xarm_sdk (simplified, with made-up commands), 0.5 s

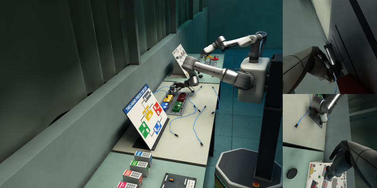R 562 -433 244, 58 -34 -74, 51 86 1, 12, tips 16 31 122, 18 71 123, 7 47 80, -11 44 71. L 703 64 50, 46 83 -32, -88 48 1, 0, tips 18 -39 123, 20 -60 124, 7 -49 68, -11 -46 60. Base. Camera -152 1845 899, 50 -77 -40, -85 -51 -8
right.set_servo_cartesian([562.1, -433.0, 244.0, 179.3, 42.1, 149.0])
right.set_gripper_position(99)
right.move_thumb(16.4, 30.6, 122.4)
right.move_index(18.1, 70.6, 123.4)
right.move_middle(7.2, 47.2, 80.5)
right.move_ring(-10.7, 43.5, 70.8)
left.set_servo_cartesian([702.7, 64.1, 49.5, 178.7, 71.5, -120.2])
left.set_gripper_position(0)
left.move_thumb(17.7, -39.2, 122.9)
left.move_index(19.8, -60.2, 124.0)
left.move_middle(7.0, -48.8, 67.9)
left.move_ring(-11.2, -46.5, 60.4)
base.move(0.0, 0.0, 0.0)

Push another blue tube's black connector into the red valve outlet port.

right.set_servo_cartesian([561.5, -433.0, 244.6, 179.3, 42.1, 148.9])
right.move_thumb(16.8, 30.5, 122.4)
right.move_index(18.1, 70.5, 123.4)
right.move_middle(7.1, 47.2, 80.6)
right.move_ring(-10.8, 43.6, 70.0)
left.set_servo_cartesian([698.8, 58.2, 61.3, 178.7, 71.5, -120.1])
left.set_gripper_position(43)
left.move_thumb(17.1, -36.5, 122.9)
left.move_index(18.7, -65.0, 123.9)
left.move_middle(7.0, -47.8, 71.4)
left.move_ring(-11.2, -45.0, 64.0)
